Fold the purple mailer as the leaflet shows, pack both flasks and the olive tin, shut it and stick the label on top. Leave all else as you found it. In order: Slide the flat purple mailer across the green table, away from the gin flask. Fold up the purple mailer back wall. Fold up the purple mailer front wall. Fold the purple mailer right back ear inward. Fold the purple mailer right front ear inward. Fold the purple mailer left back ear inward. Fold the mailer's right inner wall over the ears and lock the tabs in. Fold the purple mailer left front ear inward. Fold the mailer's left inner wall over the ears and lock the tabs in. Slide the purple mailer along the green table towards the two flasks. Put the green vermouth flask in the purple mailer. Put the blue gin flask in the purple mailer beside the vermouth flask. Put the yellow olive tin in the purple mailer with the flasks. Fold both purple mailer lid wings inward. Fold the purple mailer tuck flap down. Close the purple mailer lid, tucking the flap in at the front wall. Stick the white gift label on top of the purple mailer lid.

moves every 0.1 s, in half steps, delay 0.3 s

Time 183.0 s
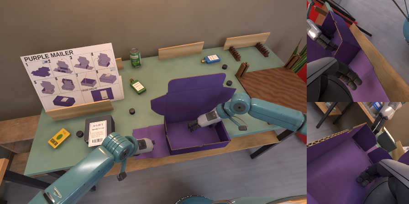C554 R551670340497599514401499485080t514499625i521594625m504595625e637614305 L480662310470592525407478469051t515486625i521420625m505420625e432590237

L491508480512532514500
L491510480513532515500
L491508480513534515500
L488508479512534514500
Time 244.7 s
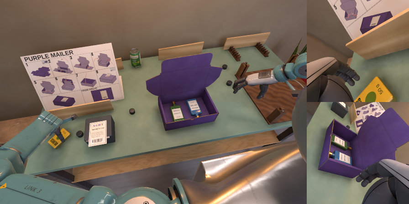C554 R599636365503600508408500539083t515498625i522596625m505596625e676580309 L383665330492599488582500443078t515500625i521407625m504407626e423577262

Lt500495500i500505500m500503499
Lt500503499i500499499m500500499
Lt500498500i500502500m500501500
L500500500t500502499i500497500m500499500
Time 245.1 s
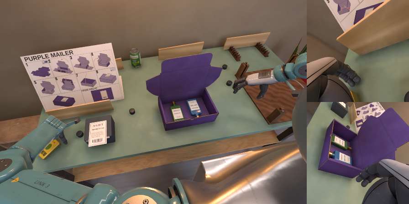C554 R599636365503600508408500539083t515498625i522596625m505596625e676580309 L383670330492599489582500443070t515495625i521411626m504410625e424580264

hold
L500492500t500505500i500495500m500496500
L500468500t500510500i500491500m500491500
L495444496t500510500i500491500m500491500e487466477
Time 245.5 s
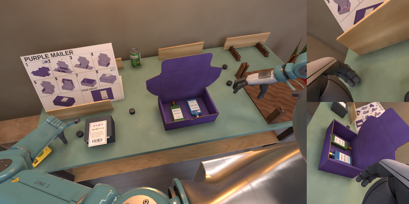C554 R599636365503600508408500539083t515498625i522596625m505596625e676580309 L383670330492599489582500443071t515496624i521410625m504410625e424580264

L487430482500502500500t500506500
L476428465499504498500
L465432451499504498500
L460448445500506500500
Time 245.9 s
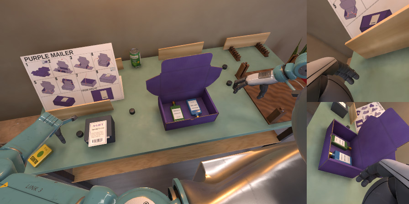C554 R599636365503600508408500539083t515498625i522596625m505596625e676580309 L381660328491599489582501443091t515506624i521400625m504401625e421574259

L462478448500506500500
R500500500 L469506458500504500500
L483528478
L494534494
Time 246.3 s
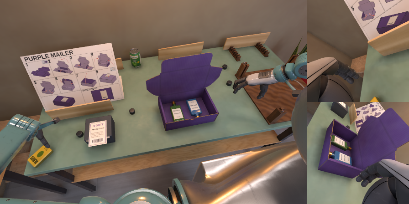C554 R599636365503600508408500539083t515498625i522596625m505596625e676580309 L374649317491599489579500439091t515506624i521400625m504400625e420568246

L501522502
hold
hold
L490498487500498500500
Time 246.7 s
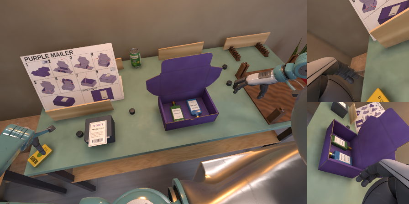C554 R599636365503600508408500539083t515498625i522596625m505596625e676580309 L372654315491599489579500439091t515506624i521400625m504400625e420570247

L485500477500494500500
L484500475500492500500
L486500480500494500500
L491500489
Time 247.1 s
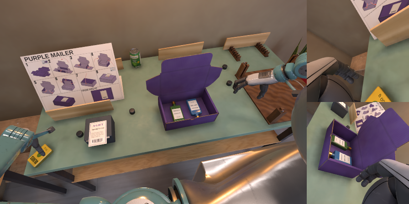C554 R599636365503600508408500539083t515498625i522596625m505596625e676580309 L370654312492599489580500440091t515506624i521400625m504400625e420569246

L497500495
hold
hold
L500526500500498500500t500497500i500503500m500503500
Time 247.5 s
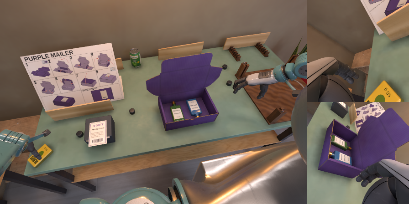C554 R599636365503600508408500539083t515498625i522596625m505596625e676580309 L368654309492599489582500443091t515506624i521400625m504400625e420569244

L500550500500496500500t500495500i500505500m500506500
L500556500
L502548499t500496500i500504500m500506500
L502542499t500496500i500504500
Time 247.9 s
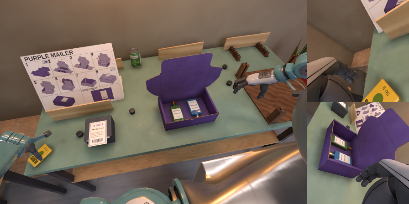C554 R599636365503600508408500539083t515498625i522596625m505596625e676580309 L368660309492599488583500444086t515504625i521403626m504403625e420571247

L500536500t500499500i500501500m500501500
L500522500t500492500i500505500m500503500
L500508500t500499500i500501500m500501500
Lt500492500i500505500m500504500
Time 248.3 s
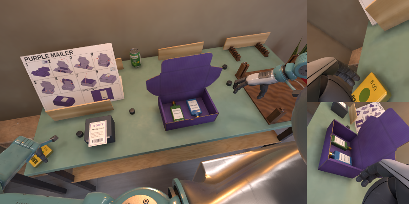C554 R599636365503600508408500539083t515498625i522596625m505596625e676580309 L368669309492599488583500444076t515499625i521407626m504408625e421576252

Lt500501500i500499500m500500501
Lt500499500i500502500m500503500
Lt500497500i500504500m500505500
Li500504500
Li500504500m500505500
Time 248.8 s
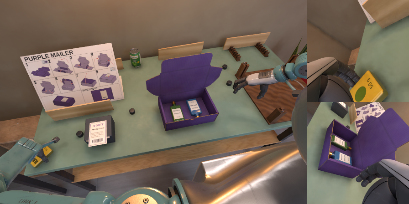C554 R599636365503600508408500539083t515498625i522596625m505596625e676580309 L368670309492599488583500444069t515495625i521410626m504411626e421576252

Lt500497500i500504500m500505500
Lt500497500i500504500m500505500
Lt500496500i500504500m500505500
Lt500501500i500505500m501500500
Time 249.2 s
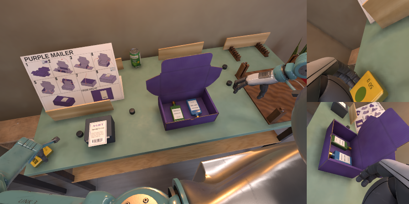C554 R599636365503600508408500539083t515498625i522596625m505596625e676580309 L368670309492599488583500444060t515491625i521416626m504417625e421576252

Li500505500
Lt500499500i501500500m500501500
Lt500490499i500503499m500504499
Lt501482498i500508499m500506499
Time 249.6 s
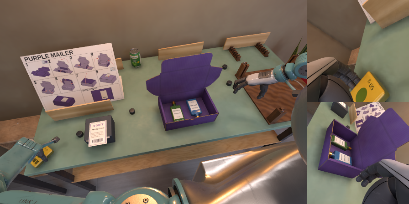C554 R599636365503600508408500539083t515498625i522596625m505596625e676580309 L368670309492599488583500444057t515491625i521420626m505419625e421576252

Lt501479497i499512498m500507498
hold
Lt501480497i500514498m500510498
hold
hold
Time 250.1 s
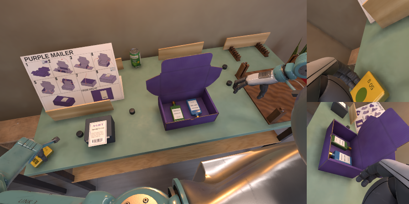C554 R599636365503600508408500539083t515498625i522596625m505596625e676580309 L368670309492599488583500444053t516488624i521420625m504420625e421576252

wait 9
L500494500
L500474500
L500452500
L500446500
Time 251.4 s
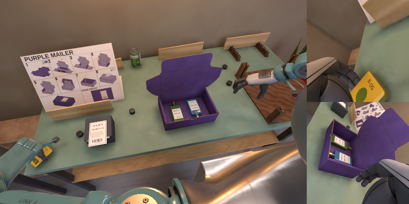C554 R599636365503600508408500539083t515498625i522596625m505596625e676580309 L368670309492599488583500444053t516488624i521421625m504421625e421576252

L500454500
L500474500
hold
hold
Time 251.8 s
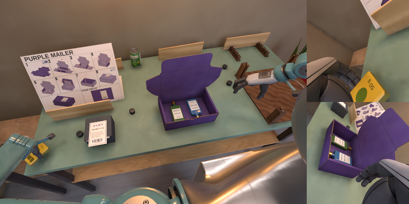C554 R599636365503600508408500539083t515498625i522596625m505596625e676580309 L368660309492599488583500444053t516488624i521421625m504421625e420571247

hold
L528492509500504500500
L559482520500508500500
L585474528500510500500
L597470533500512500500
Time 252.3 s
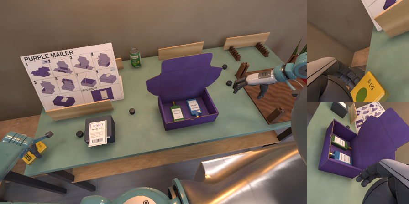C554 R599636365503600508408500539083t515498625i522596625m505596625e676580309 L369659309492599488583500444053t516488624i521421625m504421625e420570246

L602470534500514500500
L602468534499514498500
L602470534499514498500
L603470536499514498500
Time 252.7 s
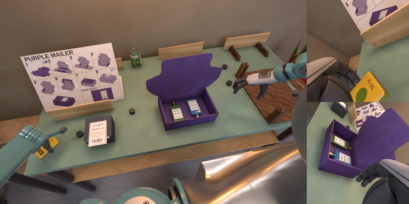C554 R599636365503600508408500539083t515498625i522596625m505596625e676580309 L387653315491599489578501437053t516488624i521421625m504421625e420568242

L604470533500514500500e498496524
L604470533500514500500
L602468534499514498500
L602472534499514498500
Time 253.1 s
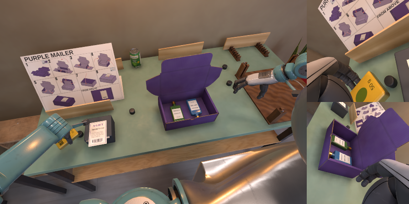C554 R599636365503600508408500539083t515498625i522596625m505596625e676580309 L409646323490599490571500429053t516488624i521421625m504421625e420568245

L602470534500514500500
L602472534500514500500
L605476535499514498500
L606482537499514498500
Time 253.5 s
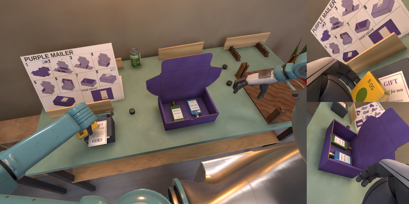C554 R599636365503600508408500539083t515498625i522596625m505596625e676580309 L431640330489599491563500422052t516488624i521421625m504421625e420569255

L606490537500514500500e524508583
L606498534500514500500e533510587
L606504534500514500500e540514588
L606508534499514498500e549518587
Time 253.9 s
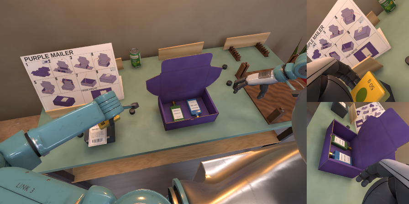C554 R599636365503600508408500539083t515498625i522596625m505596625e676580309 L454635338488599492555500416052t516488624i521421625m504421625e424571271

L605510535499514498500e556518583
L605510535502514499500e563518579
L606510534502514499500e569518574
L606510534500514500500e576518570
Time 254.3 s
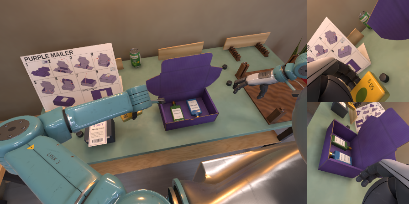C554 R599636365503600508408500539083t515498625i522596625m505596625e676580309 L477636346488599493545500411052t516488624i521421625m504421625e435575290

L607510536500514500500e579516563
L606510534502514499500e582516557
L605510535502514499500e583514550
L604510533500514500500e586512543
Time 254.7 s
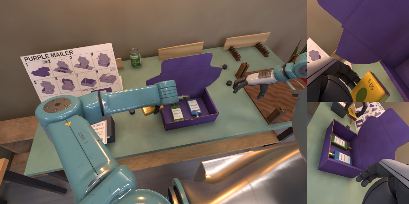C554 R599636365503600508408500539083t515498625i522596625m505596625e676580309 L499639353487599495536500407052t516488624i521421625m504421625e451578305

L604512533500514500500e589512535
L598520532501514497500e586514527
L573542523501510497500e568524515
L542564513502506499500e545534502
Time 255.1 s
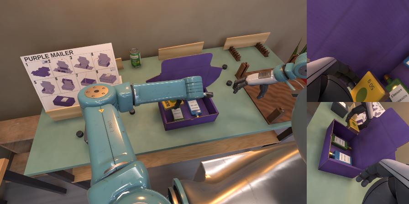C554 R599636365503600508408500539083t515498625i522596625m505596625e676580309 L525641362486599496525500403052t516488624i521421625m504421625e470581315

L515572506e527538494
L503568501e515534489
L500556500
L500542500
